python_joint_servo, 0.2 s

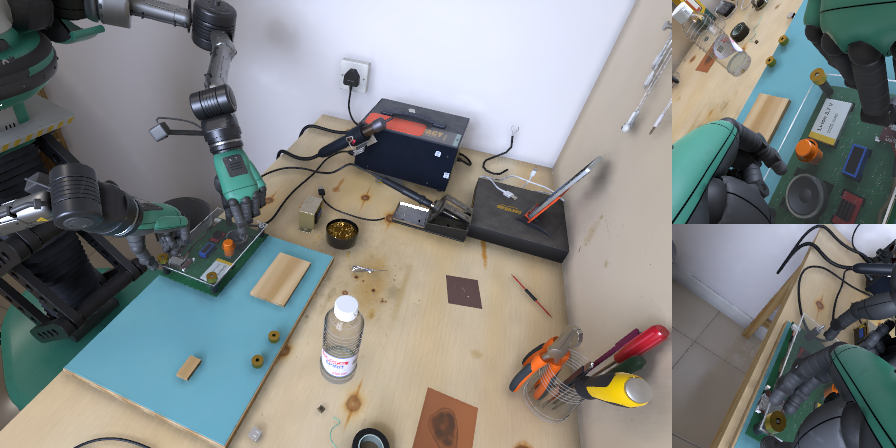R joints 49 30 -41 94 76 -83 -50, 488 -66 63, 0 0 -100, -2 100 0, 26, tips 15 27 124, 24 67 126, 6 68 125, -10 41 66, -21 39 59. L joints 83 42 -88 100 59 -53 33, 547 66 64, -5 2 -100, -84 54 5, 32, tips 15 -14 125, 15 -80 126, 6 -43 74, -10 -40 66, -22 -39 60. Torso joints 217. Base. Camera 926 -399 558, -27 72 -64, 91 41 7
right.servo_j([0.850, 0.526, -0.709, 1.639, 1.329, -1.443, -0.880])
right.gripper.move(0.026)
right.move_thumb(0.015, 0.027, 0.124)
right.move_index(0.024, 0.067, 0.126)
right.move_middle(0.006, 0.068, 0.125)
right.move_ring(-0.010, 0.041, 0.066)
right.move_little(-0.021, 0.039, 0.059)
left.servo_j([1.448, 0.728, -1.540, 1.744, 1.033, -0.929, 0.570])
left.gripper.move(0.032)
left.move_thumb(0.015, -0.014, 0.125)
left.move_index(0.015, -0.080, 0.126)
left.move_middle(0.006, -0.043, 0.074)
left.move_ring(-0.010, -0.040, 0.066)
left.move_little(-0.022, -0.039, 0.060)
torso.move(0.217)
base.move(0.000, 0.000, 0.000)

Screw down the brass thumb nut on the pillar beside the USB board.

right.servo_j([0.850, 0.525, -0.709, 1.637, 1.329, -1.443, -0.881])
right.gripper.move(0.016)
right.move_thumb(0.015, 0.032, 0.124)
right.move_index(0.024, 0.061, 0.126)
right.move_middle(0.006, 0.063, 0.125)
right.move_little(-0.021, 0.039, 0.060)
left.servo_j([1.447, 0.726, -1.541, 1.741, 1.033, -0.930, 0.569])
left.move_index(0.015, -0.079, 0.125)
left.move_little(-0.021, -0.039, 0.060)
